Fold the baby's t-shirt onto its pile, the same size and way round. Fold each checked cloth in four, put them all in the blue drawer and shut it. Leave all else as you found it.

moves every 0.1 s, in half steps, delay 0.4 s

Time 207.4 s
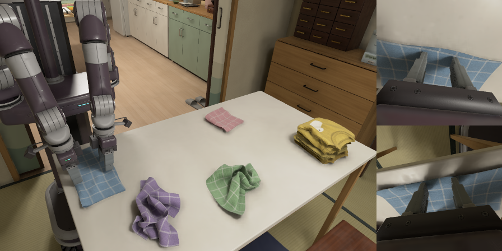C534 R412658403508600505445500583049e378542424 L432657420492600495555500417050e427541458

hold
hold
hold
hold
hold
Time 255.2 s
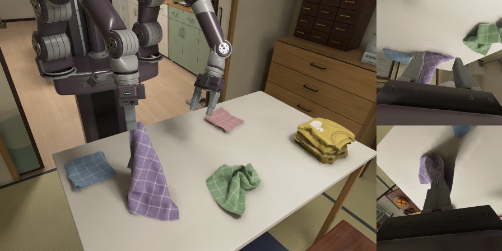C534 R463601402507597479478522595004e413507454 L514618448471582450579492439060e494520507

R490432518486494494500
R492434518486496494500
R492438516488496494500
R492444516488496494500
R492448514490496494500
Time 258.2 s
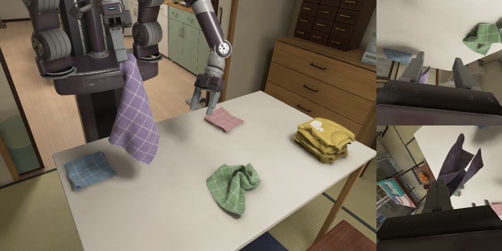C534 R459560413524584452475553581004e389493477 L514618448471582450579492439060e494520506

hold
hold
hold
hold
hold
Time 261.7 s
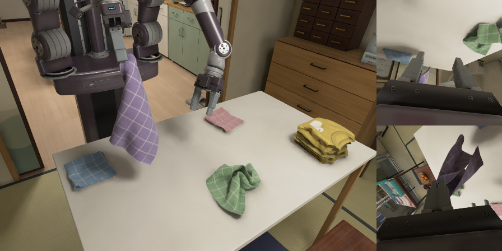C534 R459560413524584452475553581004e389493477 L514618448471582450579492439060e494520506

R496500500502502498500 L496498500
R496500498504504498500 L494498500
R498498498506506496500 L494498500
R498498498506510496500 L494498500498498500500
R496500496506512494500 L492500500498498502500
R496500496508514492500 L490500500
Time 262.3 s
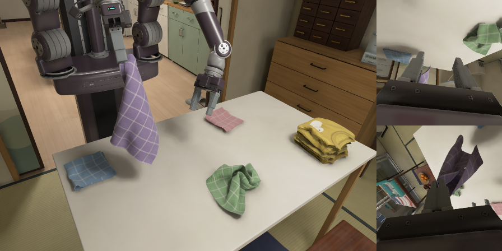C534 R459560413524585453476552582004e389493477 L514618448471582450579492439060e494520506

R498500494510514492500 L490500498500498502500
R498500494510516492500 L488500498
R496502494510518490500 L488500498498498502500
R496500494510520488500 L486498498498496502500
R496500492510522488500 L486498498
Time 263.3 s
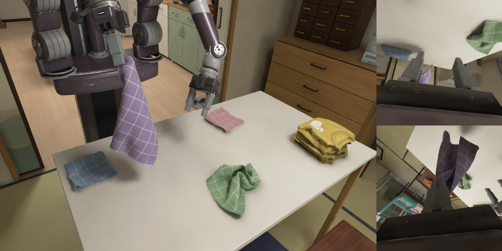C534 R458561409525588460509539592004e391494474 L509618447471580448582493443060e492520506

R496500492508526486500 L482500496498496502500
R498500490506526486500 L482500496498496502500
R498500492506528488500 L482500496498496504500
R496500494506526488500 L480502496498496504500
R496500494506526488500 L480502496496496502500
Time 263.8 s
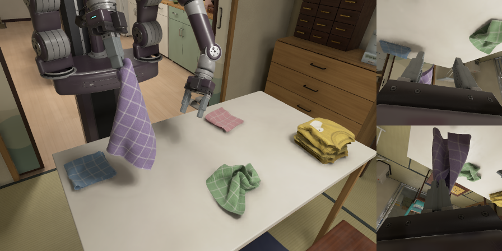C534 R458562406527588461536528589004e391494473 L505619446471579445584494446060e490520506

R496500494506526490500 L480500496496496502500
R496500496506524492500 L480500496498496502500
R496500498506524492500 L480500496498496504500
R496500498508524494500 L480500496498496504500
R496500498508526494500 L482500496498496502500e496500498
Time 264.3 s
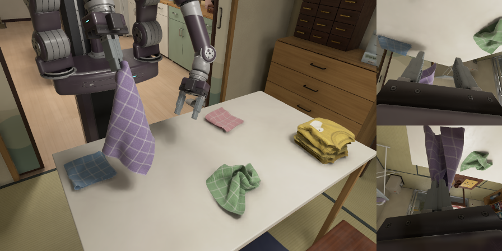C534 R458562404527587460560517578004e392494472 L500620444471576442586494450060e488520506

R494500498508528492500 L480502496496496502500e496500498
R494502498510528492500 L480502498496496502500
R496502498510528492500 L480500498498496502500
R496500498510528492500 L482500496498496502500
R496500498512530490500 L480500496498494504500
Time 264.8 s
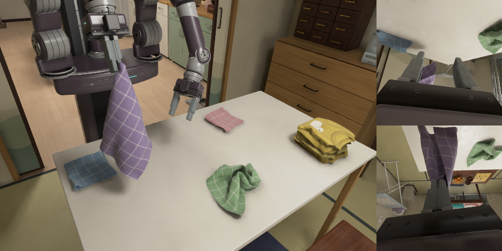C534 R457563403524588460578507562004e393494471 L495620443471575440588496453060e486520506

R496500498512530490500 L480500496498496504500
R496500498510530490500 L482500496496496502500
R496500498510528490500 L482502496496496502500
R496500500510528488500 L482500496498496502500
R498500500510528488500 L484500496498496502500
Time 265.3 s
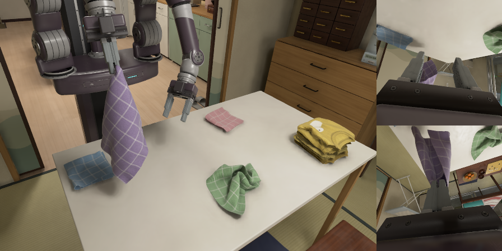C534 R456564402520591464593493536004e395495468 L490621441472572437590498458060e483521506

R498500500508528488500 L484500496498496502500
R498500498508528488500 L484500498498496502500
R496500498508526486500 L484500498496498502500
R496500498506524486500 L486500498498498502500
R498500500506522488500 L486500496498496502500
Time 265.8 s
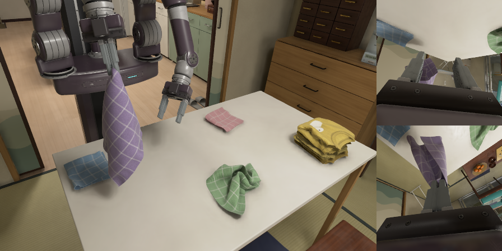C534 R456564401521592467598482511004e396496467 L486622440473570434592498461060e480522506

R498500500506522488500 L488500498
R498500500504520488500 L488500498498498502500
R498498500504518490500 L488498498498498502500
R498498500502516490500 L490498500498498500500
R500500500502514492500 L492500500498498500500
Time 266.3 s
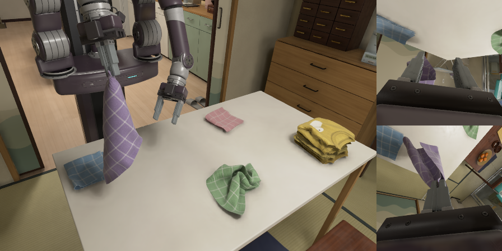C534 R456565400525591468594469484004e395495467 L482622439474569432593499464060e478523507

R498500500502514492500 L492500500
R498498500502510494500 L494498500
R498498500500508496500 L494498500500498502500
R500498502500506496500
hold
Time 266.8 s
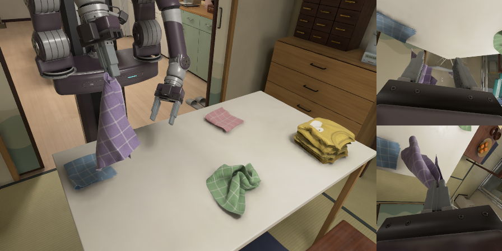C534 R456565400528590467588462471004e394495467 L480622438475567430594499466060e476523507

R498496502500502498500 L498500502
hold
hold
hold
hold
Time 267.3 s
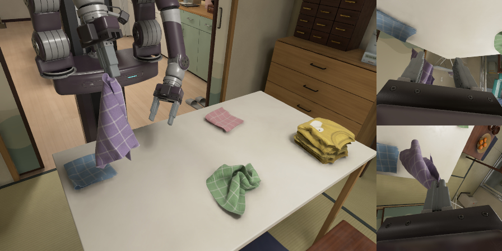C534 R456565399529589466585460465004e393495468 L479622438475567430594500467060e476524507

hold
R500498504
hold
hold
hold
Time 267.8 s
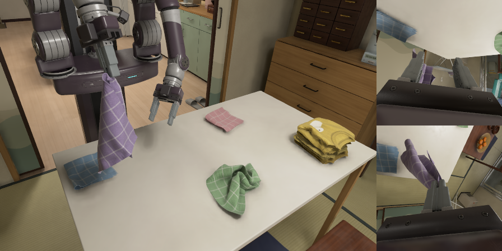C534 R455565399529589466584459465004e393495468 L479623438475567430594500467060e476524507

hold
hold
hold
hold
hold
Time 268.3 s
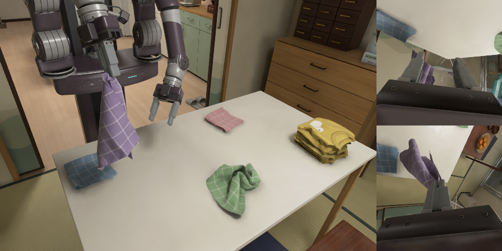C534 R456565399529589466584459465004e393495468 L479623438475567430594500467060e476524507

hold
hold
hold
hold
hold
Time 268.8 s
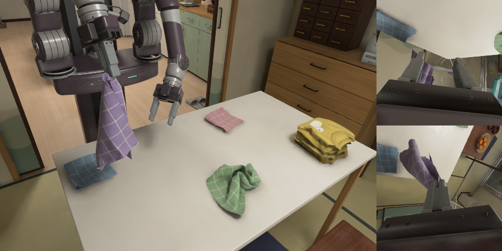C534 R456565399529589466584459465004e393495468 L479623438475567430594500467060e476524507

hold
hold
hold
hold
hold
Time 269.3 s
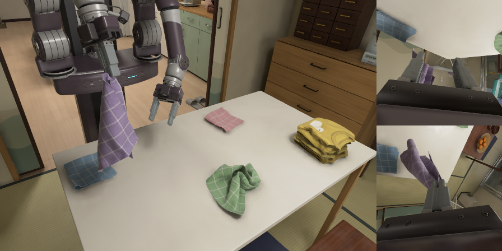C534 R456565399529589466584459465004e393495468 L479623438475567430594500467060e476524507

hold
hold
hold
hold
hold
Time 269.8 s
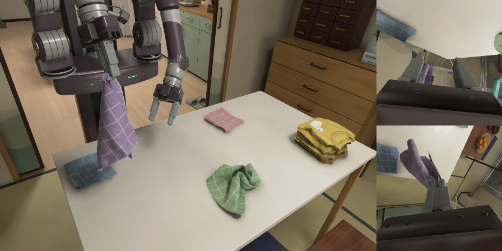C534 R456565399529589466584459465004e393495468 L479623438475567430594500467060e476524507

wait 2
L498496496
L496492492500500500497
L494488484
L492486476498498500495
L490482466
L488478462500498498496
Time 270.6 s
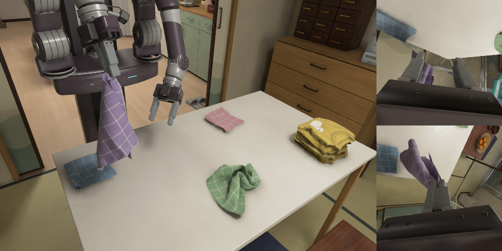C534 R456565399529589466584459465004e393495468 L479622437475567430594500467060e476523506

L486476456500496498500
L486476454500496500495
L486474452
L487474450498498500495
L487474450498496500500
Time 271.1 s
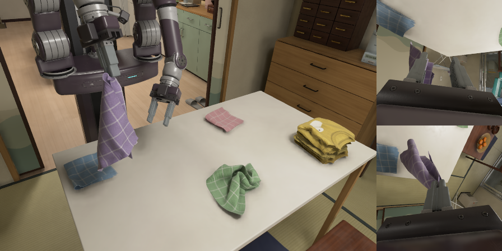C534 R456565399529589466584459465004e393495468 L477619430476567430595500468048e474522504

L486474454500496500496
L488474458
L488476460498498500497
L490482466498498500500
L492484472
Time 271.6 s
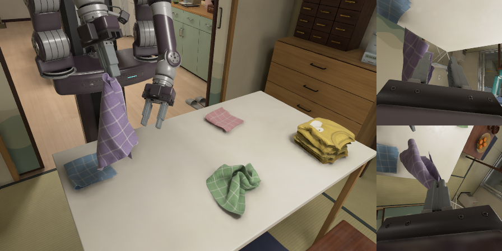C534 R456565399529589466584459465004e393495468 L473612416478567429596500471038e471521499

L494486480
L496492488500498500500
hold
hold
hold
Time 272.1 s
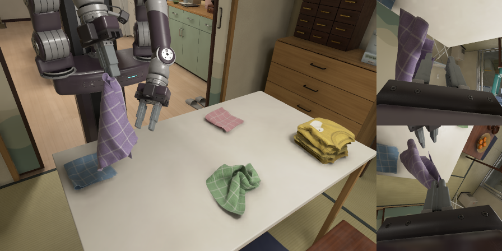C534 R456565399529589466584459465004e393495468 L470607405480567429596500473031e469520494

hold
hold
L500498502
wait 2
L496500498500500500497
L490502494500500500494
L488504488
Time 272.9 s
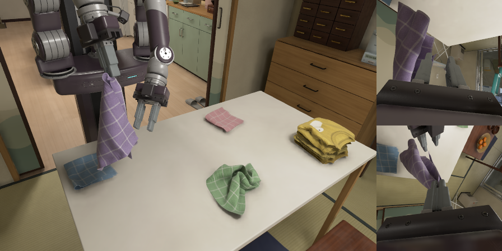C534 R456565399529589466584459465004e393495468 L470606403480567429596500473031e469520493

L486504486
L488506486
L492510486
L494510486
L494512486
L496512486
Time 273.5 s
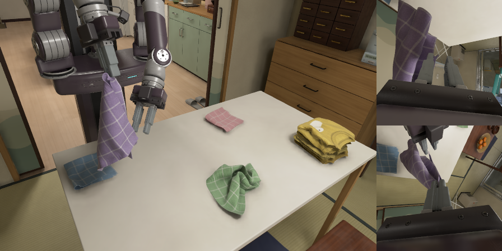C534 R456565399529589466584459465004e393495468 L467608401480567429596500473025e468521491

L496512488
L498508492
L498504496
hold
L500498502
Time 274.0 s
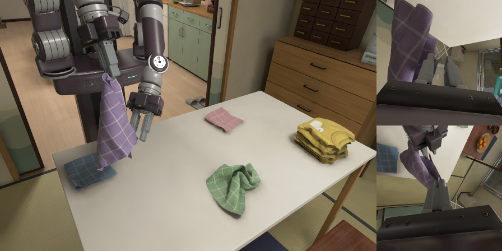C534 R456565399529589466584459465004e393495468 L466611396480567429596500473025e468525487

hold
hold
hold
hold
hold
L500498502498500500492
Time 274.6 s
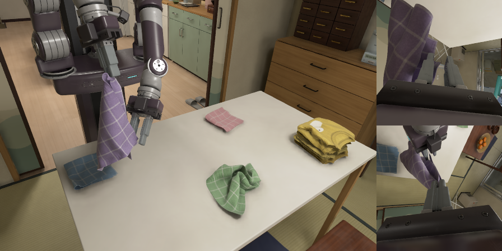C534 R456565399529589466584459465004e393495468 L465613395480567429596500473025e468527485

hold
L500498502500500500500
hold
L498500502500500500492
hold
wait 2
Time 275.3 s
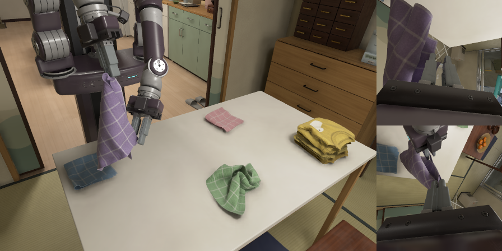C534 R456565399529589466584459465004e393495468 L465613395480567428596500473017e468527486

L500498502500500500495
hold
hold
hold
hold
hold
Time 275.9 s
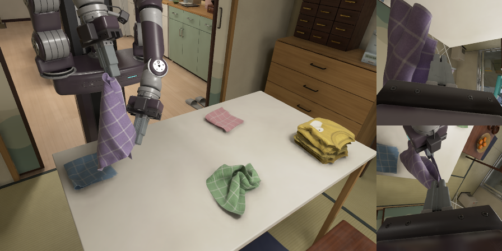C534 R456565399529589466584459465004e393495468 L465613395480567428596500473002e468527486

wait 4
R500500502500498502500 L500496502
L502496504
R498498502498494502500 L504494506502502498500
R498498502498492504500 L506492508502504496500
R498500502498490506500 L506490510502504496500
R500502502498486508500 L508488510504504496500
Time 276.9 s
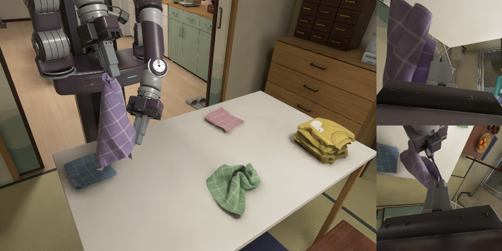C534 R456565399529590466585460465004e393495468 L465613395480567428596500473002e468527486

R500502502498484508500 L512488510504504496500
R500504502496482510500 L514488512504506496500
R498504502496480510500 L514486514504506494500
R498502502496478510500 L514484514504506494500
R498502502494476512500 L514482514506506494500
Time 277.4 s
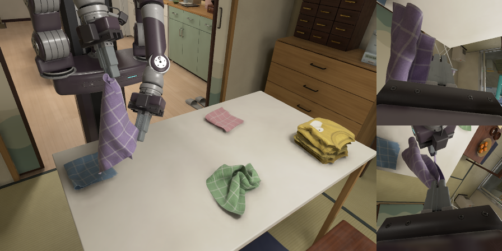C534 R455565399527590467589463473004e394495467 L467611396480569431596498470002e469524486

R500504502492476512500 L516482516506508494500
R500504502492474510500 L518482516506508492500
R500504502492474510500 L518482518506508492500
R500504500492472512500 L518482518504508492500
R500504500492472512500 L520482518504508492500
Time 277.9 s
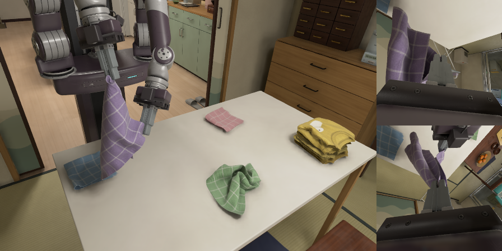C534 R455567399525592468596472493004e395496466 L471607400480573435594495465002e470519487

R500504500492472510500 L520482516506508492500
R500504502490470510500 L518482516506506492500
R498504502490470508500 L518482516504508492500
R500504500492472508500 L516484518504508492500
R500504500492472508500 L516484516504508492500
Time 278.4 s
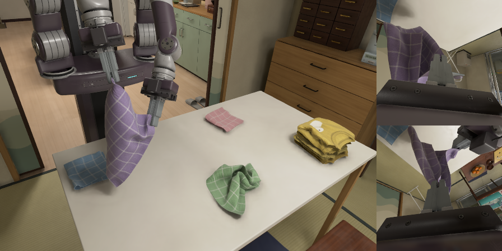C534 R456568399523592468597483520004e396496465 L476603404480577440590490458002e472514489

R500504500492472508500 L516484516504506492500
R500504502492474506500 L516486516504506492500
R500504502494476506500 L514488514504506492500
R500504502494476506500 L514488514504506494500
R502506502496474506500 L514488514504506494500
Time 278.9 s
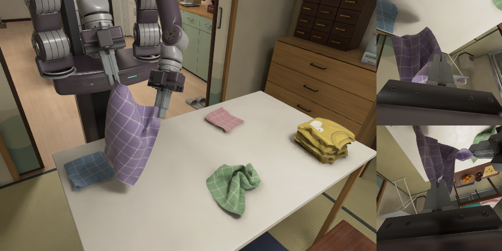C534 R456570398524591466588494547004e396496465 L482598408482581445586485451002e474510492

R502506504496474508500 L514490514502508494500
R502506504496472508500 L514490514502508492500
R504506506496470508500 L516488516504508492500
R504508506496470510500 L516488516504508492500
R504510504496470510500 L516490516504508492500
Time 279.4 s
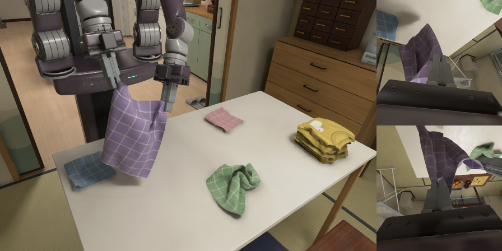C534 R456572398526591468574502567004e396497465 L486595412485585449582482445002e474508494

R504510504494470510500 L516490518502508492500
R506510506494470510500 L516488518502508492500
R506510508494470510500 L516488518504508492500
R506510506494468510500 L516488516504508492500
R506510504494468510500 L516488516502508492500
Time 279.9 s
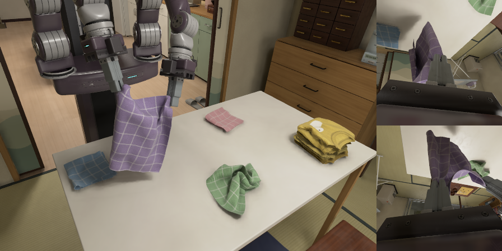C534 R458574399527592471552511585004e398498463 L491593415487587452576478439002e475506497

R504510504494470510500 L514490516502508492500
R504510506492472510500 L514490516502508492500
R506510506492472510500 L514490516502506492500
R506510506492472510500 L514490516502506492500
R506510506492474508500 L514490514502508492500
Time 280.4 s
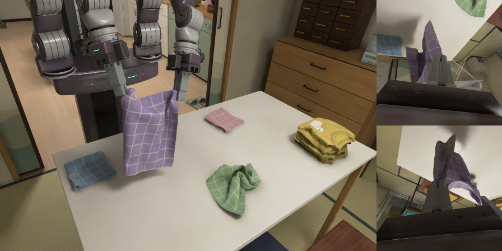C534 R460578400525593474520521596004e401499461 L496590420490589455568473432002e475504500

R506508504492476506500 L514490514502508492500
R504508504492478506500 L512492512500506494500
R504508504492478506500 L510492512500506494500
R504506504492480506500 L510492512500506494500
R504504504492482504500 L510492510500504494500
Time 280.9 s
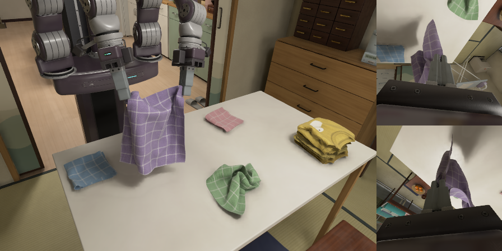C534 R462581401523594474495528596004e402500461 L500588423493590457562470427002e475503502

R504504504494484504500 L508494510500504496500
R504504504494486504500 L506494508500504496500
R502504502494490502500 L504494506
R500502502496492502500 L504494506500502498500
R500500502498494502500 L502496506500502498500
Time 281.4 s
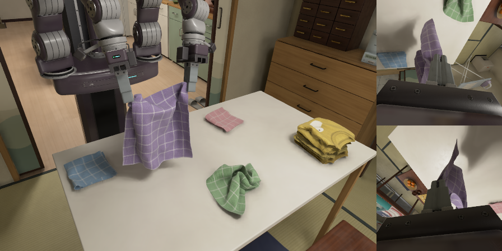C534 R463583402524593471475534590004e403500461 L503586426496591458556467424002e475502504

R500500502498496500500 L500498504500502498500
L500498502
hold
hold
hold
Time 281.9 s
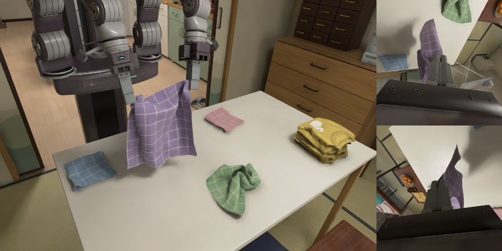C534 R464585402524592470465537586004e404501461 L505585428497591458554466423002e475502505

hold
hold
L496498502
hold
hold
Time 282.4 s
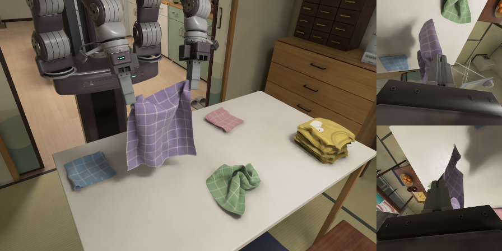C534 R464585402524592470465538586004e404501461 L505585428497591458553466423002e476502505

hold
hold
hold
hold
hold
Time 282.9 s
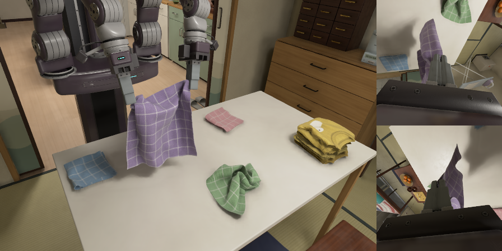C534 R464585402524592470465538586004e404501461 L504585428497591458553466423002e475502505

hold
hold
hold
R498498502500498500500 L502498502
R498498500500496500500 L506498506502500498500
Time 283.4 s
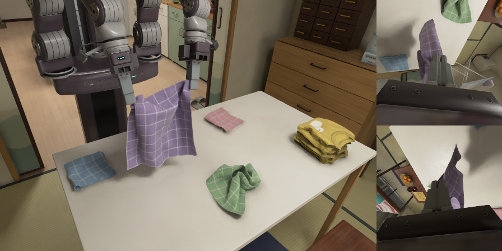C534 R464585402524592470465538586004e404501461 L505585428497591458553466423002e475502505

R496498500500494500500 L510498508502498496500
R494498498500494500500 L512498510502498496500
R492498498500492500500 L512498512502498496500
R494498498500492500500 L512498512502498496500
R496498500500494500500 L510498508
R496498500500496500500 L506498506502500498500
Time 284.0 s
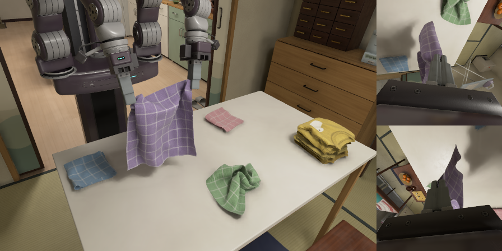C534 R464585402525592470462537585004e404501461 L506585429499591459553466423002e476502505

L502498504
hold
hold
hold
hold
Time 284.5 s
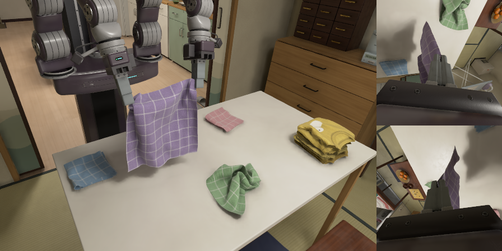C534 R463585401526592472457537582004e403500460 L509585431502592460553466423002e476501506

L500498502
hold
hold
L498498502
hold
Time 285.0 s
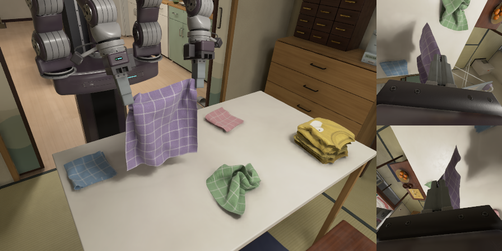C534 R463585401526592472457537582004e403500460 L509585431502592461553466423002e476501506

hold
hold
hold
hold
hold
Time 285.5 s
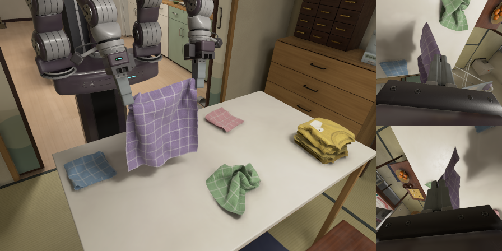C534 R463585401526592472457537582004e403500460 L510585431502592461553466423002e476501506

R500500498500498500500 L502498498
R504500490500496498500 L506500494498502500500
R506502480500496496500 L512502488
R510502474502494496500 L516504482498502500500
R512504470502492496500 L520504480496504500500
R512502468502492496500 L520504478496504500500
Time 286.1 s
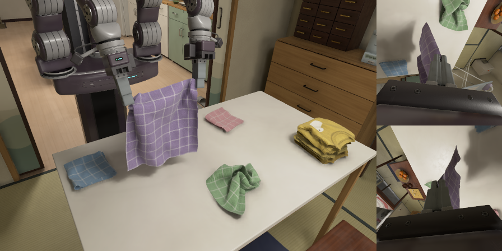C534 R463585400527592472457537582004e403501460 L510585430502592461553466422002e476502506

R510502470502492496500 L520502480496504500500
R508502474502492496500 L518500482496502500500
R506502480500494496500 L512500488496502500500
R504500486500496498500 L508500494
L504500498
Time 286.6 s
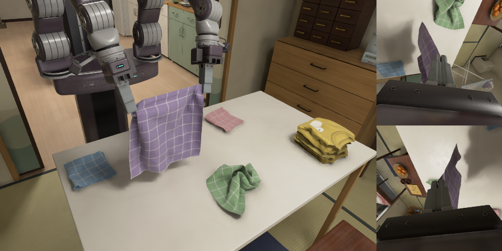C534 R466586392531592476453537580004e406504454 L515587425500591458551464422002e480505501

R498498500
hold
hold
hold
hold
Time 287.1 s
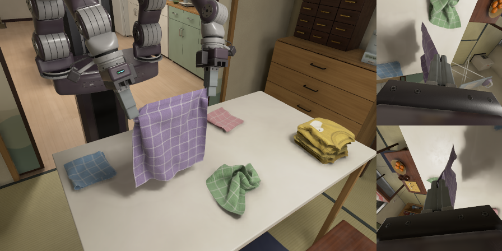C534 R468587388534591479450537578004e407506449 L518587422499590457550463422002e483507499

hold
hold
hold
hold
hold
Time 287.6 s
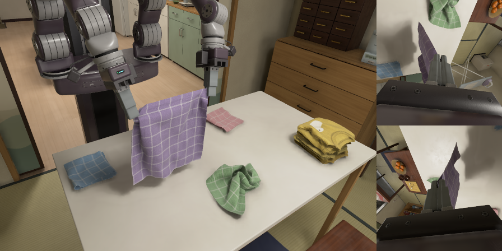C534 R468587388534591479450537578004e407506449 L518587422499590457550463422002e483507499

hold
hold
hold
hold
hold
